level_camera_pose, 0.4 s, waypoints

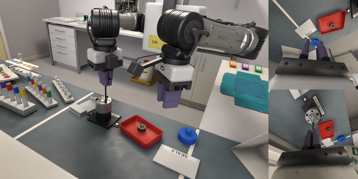R -76 243 523, 0 100 0, 80 0 60, 3. L 100 226 393, 0 100 0, -28 0 96, 24. Base. Camera 414, 3 46 89, 100 -6 0
R481561381500600500580500560003 L525556348500600500472500596024 B500500500

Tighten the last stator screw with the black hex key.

R481561381500600500505500600000
